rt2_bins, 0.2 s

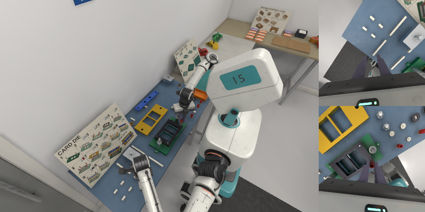R 326 -87 990, -1 -1 -100, -70 -71 1, 18. L 311 385 1001, 0 0 -100, 70 -71 0, 38. Base. Camera 126 569 1896, 33 -57 -75, -86 -51 2

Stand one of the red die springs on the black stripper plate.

0 128 130 121 128 128 128 255 128 128 128 128 128 128 180 128 128 128
